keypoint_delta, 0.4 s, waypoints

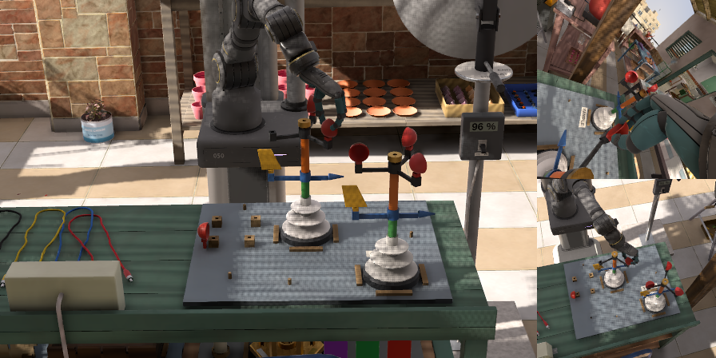R 101 722 1706, -1 100 -1, 77 0 -64, 20, tips 14 23 104, 18 54 105, 2 57 106. Base. Camera 1891, -1 45 89, 100 3 0

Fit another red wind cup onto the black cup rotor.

R504500504510500489490500511t499505499i500499500m501495498 B500500500
